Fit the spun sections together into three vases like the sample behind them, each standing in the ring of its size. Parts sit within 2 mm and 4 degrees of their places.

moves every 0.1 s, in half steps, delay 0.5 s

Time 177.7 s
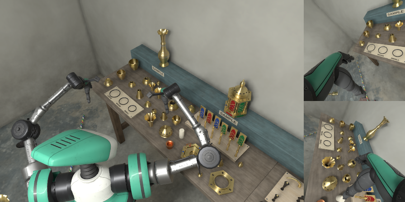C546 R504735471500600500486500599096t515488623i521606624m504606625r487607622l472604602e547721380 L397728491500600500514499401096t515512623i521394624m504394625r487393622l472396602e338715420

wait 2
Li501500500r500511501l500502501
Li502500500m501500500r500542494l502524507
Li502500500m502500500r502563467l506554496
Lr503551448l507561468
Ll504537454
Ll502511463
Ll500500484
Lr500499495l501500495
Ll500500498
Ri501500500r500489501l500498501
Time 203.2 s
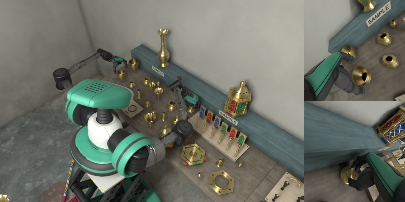C546 R547788513500600500599500488029t515524624i524569625m506567624r490541558l478541553e523743430 L424777603500600499425500434084t515503624i524404626m506404625r490460566l478461559e352724524

Rt501511498i499493499m500495498
Rr500501499
hold
hold
hold
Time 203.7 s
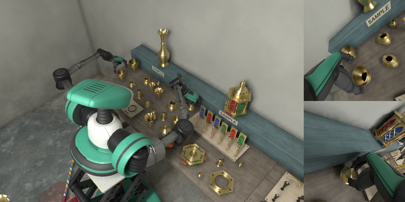C546 R547782513500600500599500488028t516524624i524569625m506567625r490542556l478542551e524741430 L424777603500600499425500434084t515503624i524404626m506404625r490460566l478461559e352724524

hold
R498498501
L497498499
hold
R499500498
hold
R497490499
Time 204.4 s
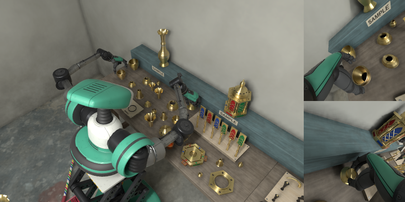C546 R547782513500600500599500488028t516524624i523568626m506567625r490543556l478542551e524741430 L424777603500600500425500434084t515503624i524404626m506404625r490460566l478461559e352724524

R496472501 L500500500
R490462501500498500500
R484464503500494500500
R472474504500488500500t500512497
R458482506500478500500e506494494
R442492510500470500500e508498493
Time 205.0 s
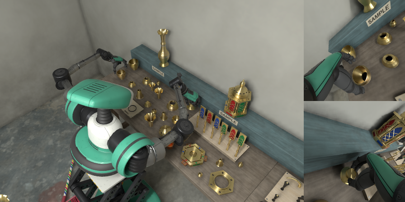C546 R547781513500600500599500488028t516524624i523568626m506567625r490543556l478542551e524741430 L424776603500600499425500434084t515503624i524404626m506404625r490460566l478461559e352724523

R429496515500464500500
R421502515500462500500
R419500516500462500500
R420502513500462500500
R420502513501462502500
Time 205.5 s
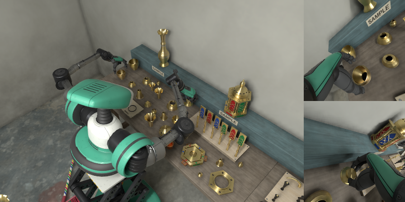C546 R541774514500600500600500497028t515525624i523568626m506567625r490543556l478542551e524738430 L424777603500600499425500434084t515503624i524404626m506404625r490460566l478461559e352724524

R420502513501462502500
R418500514500462500500e491498510
R418500514500462500500e489496510
R420500513500462500500e486500514
R420502513501462502500e484502514
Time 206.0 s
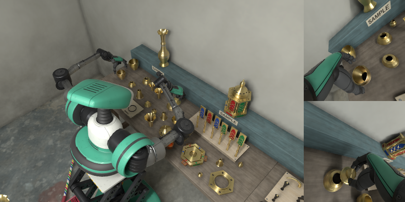C546 R519774519501600500594499534028t515525624i523568626m506567625r490543556l478542551e524741430 L424776603500600499425500434084t515503624i524404626m506404625r490460566l478461559e352724524

R421502515501462502500
R421500515500462500500
R420502513500462500500
R418502514500462500500e481490519
R418500514501462502500e486468522
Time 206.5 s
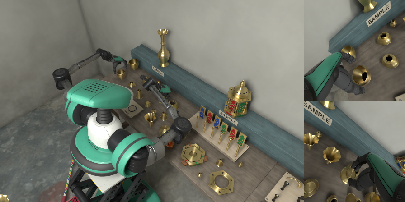C546 R500774523501600500579499562028t515525624i523568626m506567625r490543556l478542551e521741433 L424776603501600500425500434084t515503624i524404626m506404625r490460566l478461559e352724524

R422498515501462502500e486454522
R422500515501462502500e483452523
R421500515500464500500e474460524
R420502513500464500500e470482523
R421500515503462501500e467498520
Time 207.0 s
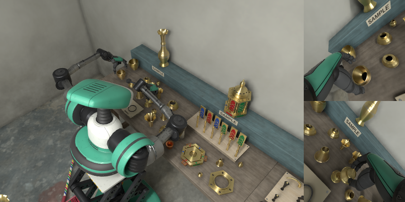C546 R478775527501600500553499585028t515525624i523568626m506567625r490543556l478542551e516740438 L424777603500600499425500434084t515503624i524404626m506404625r490460566l478461559e352724524

R421500515501462502500
R420500513500462500500
R422502513500462500500
R434504511503468501500
R454508508503476501500t502511497i499493498
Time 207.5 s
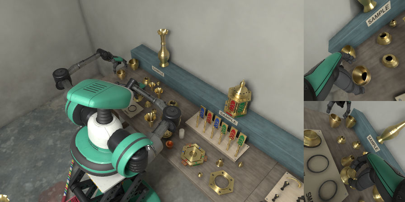C546 R457776532501600500521500598028t515525624i523568626m506567625r490543556l478542551e510731444 L424777603500600500425500434084t515503624i524404626m506404625r490460566l478461559e352724524

R472518504500484500500
R484528503
R492526501
R496514499
hold
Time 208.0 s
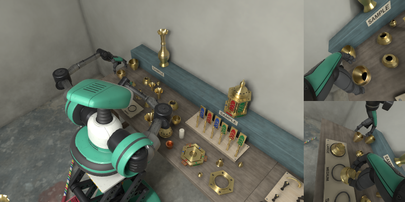C546 R437777536501600501487499599028t515525624i523568626m506567625r490543556l478542551e500732450 L424777603500600500425500434084t515503624i524404626m506404625r490460566l478461559e352724524

hold
R502498499
hold
hold
hold
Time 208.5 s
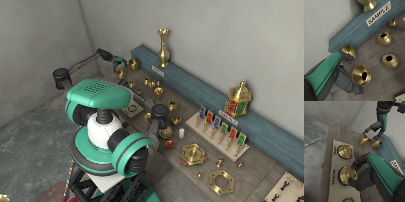C546 R432782537501600501480499598028t515524624i523568625m506567625r490543556l478542551e496735451 L424777603500600499425500434084t515503624i524404626m506404625r490460566l478461559e352724524

R502498499
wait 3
R500502500502500499500
R500506500504500499500
R500510500506500498500
R500510500e504498499
R500510500
R502510499
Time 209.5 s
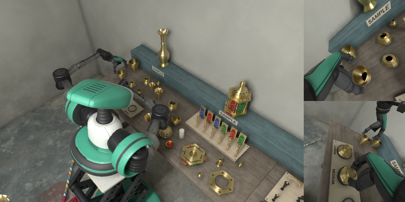C546 R433782537501600501480499598028t515524624i523568625m506567625r490543556l478542551e497735450 L424777603500600499425500434084t515503624i524404626m506404625r490460566l478461559e352724524

R500510500
R500510500
R500510500
hold
R500498500
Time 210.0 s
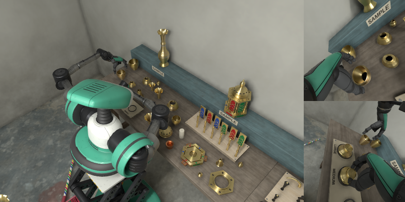C546 R433784537502600504480497598028t515524624i523568625m506567625r490543556l478542551e497735450 L424777603500600499425500434084t515503624i524404626m506404625r490460566l478461559e352724524

hold
R500500500
hold
hold
hold
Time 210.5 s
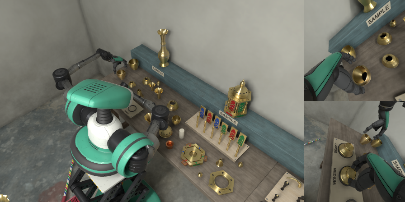C546 R433786537502600504480496598028t515524624i523568625m506566625r490543556l478542551e497736450 L424776603500600500425500434084t515503624i524404626m506404625r490460566l478461559e352724524

R502498499t501509499i500495499m500497499 L500516500
Rt500504500i500498500m500499500 L500534500t500497500i500501500m500502500
R500498500t500499500i500501500m500501500 L501542497t500495500i500504500m500505500
R500494500t500500499i499500500m500500499 L501536497t500495500
R500480500t500500499i499500500m500501500 L499522498t500495500i500503500m500505500
R501466497t500499500i500501500m500502500 Lt500495500i500503500m500505500
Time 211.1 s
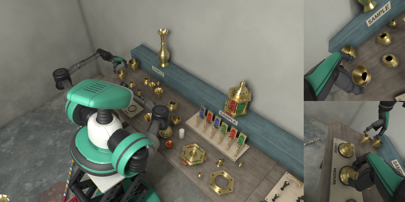C546 R433786537502600504480497598028t515524624i523568625m506566625r490543556l478542551e497736450 L424776603500600500425500434084t515503624i524404626m506404625r490460566l478461559e352724524

R506456498t500496500i500504499m500504500 L500498500t500495500i500503500m500505500
R516458497t500492500i500509499m500510500r500499502l500500502 Lt500495500i500503500m500505500
R542474492t500494500i500508500r500498506l501498505 Lt500495500i500503500m500505500
R568496489498500501500m500506501r500498504l500499503 Lt500501500i500503500m500505500
R588508486r500497504l501498505 Li500503500m501500500
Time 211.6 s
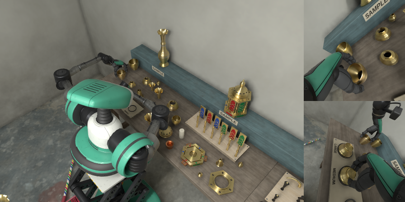C546 R433785537502600504480497598031t515522624i523569626m506567624r490543556l478542551e497735450 L424785603500600499425500434074t515497624i524408626m506409625r490460566l478461559e353725524

R598510482r500498504l501499504e569504461 Li500504500m500499500
R603512480496500501500e569502454 Li500504500
R602512481e562504453 Li500504500
R594510484496500501500r500501502l500500501 L500496500i500504500
R580512487 L500494500t500495500i500501499m500502499
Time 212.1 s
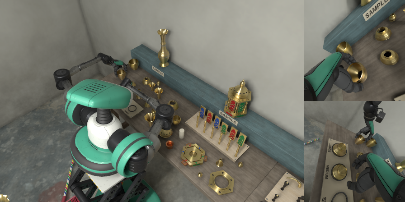C546 R441777536502600504480497598047t515516624i523578625m506577625r490541560l478540555e504733447 L424785603501600500425500434065t515493624i524412626m506415626r490460566l478461559e353725524

R554520490 L500492500t500490500i500502499m500505499r500500498l501500498
R528526494 L499490498t500485500i499505500m500507499r500500497
R509520497 L499488498l501500497
R502508499 L500484500t501486499i499508500m500508499r500500497
R500500500500500500500 L500480500t501487499r500500497l501500498
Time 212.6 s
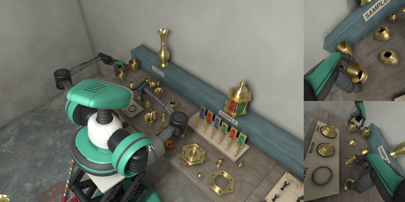C546 R467780530501600502480499598048t515515624i523578625m506578625r490539564l479539559e520735435 L424785603500600500425500434065t515495624i524417626m506414626r490460566l478461559e353725524

L500476500l500500498
L499476498m500507499r500500497l500500498
L499476498
L500480500r500499497l500499498
L500484500
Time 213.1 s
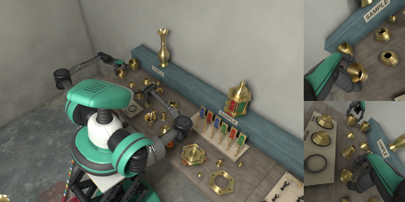C546 R475785529501600501480499598048t515515624i523578625m506578625r490540566l479539559e524737431 L424783603500600499425500434061t515492625i524416626m506416625r490460563l479461556e352725524

L500490500
Lr500499499l500499498
hold
hold
Lr499499499
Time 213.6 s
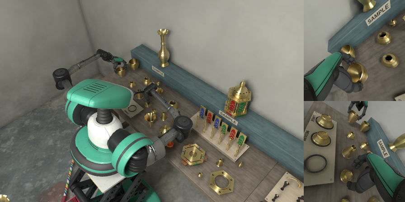C546 R475785529500600501480499598048t515515624i523578625m506578625r490540566l479539559e524737431 L424777603500600500425500434061t515493624i524416625m506416625r490460559l479460554e352724523

hold
hold
R497500499
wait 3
L500484494
L502474487500504500500
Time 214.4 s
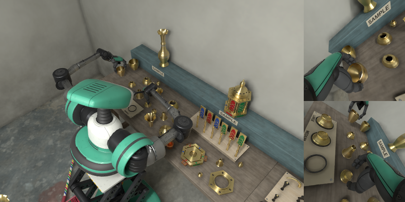C546 R475785529501600501480499598048t515515624i523578625m506578625r490540566l479539559e524737431 L424776603500600499425500434061t515493624i524416625m506416625r490458556l478459551e352724524

L505474466502512499500
L509482446502520499500
L511486424500528500500
L516488407500534500500
L517488398502538499500
L516488397502538499500
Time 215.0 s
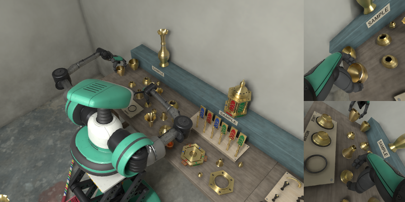C546 R474785529501600501480499598048t515515624i523578625m506578625r490540566l479539559e523737432 L424774602500600500424500435061t515493624i524416625m506416625r490458556l478459551e351723523

L515488397500538500500
L517488398500538500500e479484469
L517488398500538500500e479488469
L517488398500536500500e482492472
L516488401500536500500
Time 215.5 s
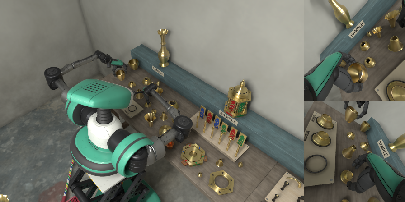C546 R474785529500600501480499598048t515515624i523578625m506578625r490540566l479539559e523737432 L427770582501600501410501456061t515493624i524416625m506416625r490458556l478459551e343715515

L515490405500536500500
L512498426500530500500
L508506451500520500500
L505518473498510501500
R500498500 L504526486498504501500
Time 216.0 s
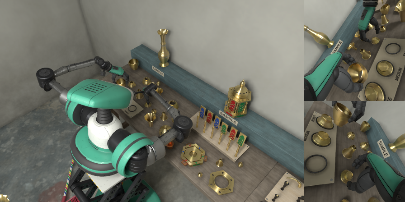C546 R474785529500600501480499598048t515515624i523578625m506578625r490540566l479539559e523737432 L431768555501600503401502488061t515493624i524416625m506416625r490458556l478459551e337710507

L502520493
hold
hold
hold
L500500500
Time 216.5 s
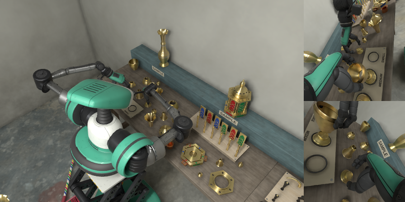C546 R474785529501600501480499598048t515515624i523578625m506578625r490540566l479539559e523737432 L433769538502600503401501510061t515493624i524416625m506416625r490458556l478459551e335709504

L500506500
L500510500
L500510500
L500510500
L499510498
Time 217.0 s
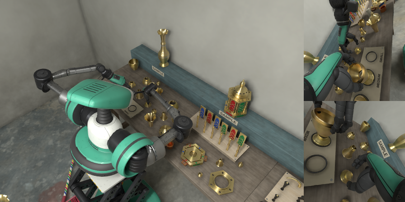C546 R474785529501600501480499598048t515515624i523578625m506578625r490540566l479539559e523737432 L433772537502600503401501511061t515493624i524416625m506416625r490458556l478459551e336709504

L499510498
L500510500
L500510500499500498500
L499506498
L500498500500500500500
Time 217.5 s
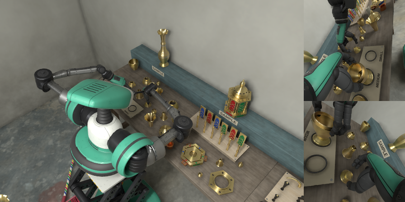C546 R474785529501600501480499598048t515515624i523578625m506578625r490540566l479539559e523737432 L433775538502600502401501511061t515493624i524416625m506416625r490458556l478459551e336709505

L500498500
hold
hold
hold
Lt499486499r500499499
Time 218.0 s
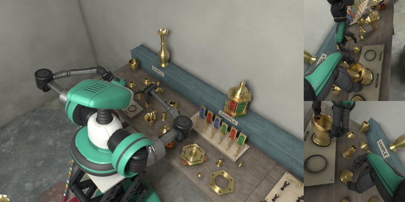C546 R474785529501600501480499598048t515515624i523578625m506578625r490540566l479539559e523737432 L433776537502600502401502511061t515493624i524417625m506416625r490458556l478459551e336709505

R500502500 Lt500490500i500505500m500505500
R500514500 Lt500497500i500501500m500501500r500499500
R500526500t500503501i500497500m500496500 L500498500t501501500i500499500m500499500r500501500
R500528500t500505501i500495500m500495500 Lt501501500i500499500m500499500
R499524498m500495500 L500492500t500502500i500498500m500498500
R499514498t500505500i500495500m500495500 L499476498t500502500i500497500m500498500
Rt500505500i500495500m500495500 L499460498t500503500i500497500m500497500
